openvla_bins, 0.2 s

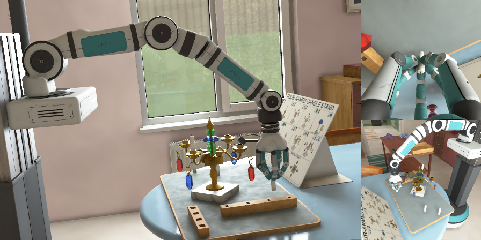R 307 183 1495, 9 98 18, 96 -13 25, 10, tips 0 -14 146, 12 -4 146, 8 10 146, -7 10 146, -13 -4 146. Base. Camera 543, -9 -98 -17

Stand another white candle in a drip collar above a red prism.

123 99 121 131 130 132 0 128 128 128 128 128 128 128 128 128 128 128 128 128 128 128 128 128 128
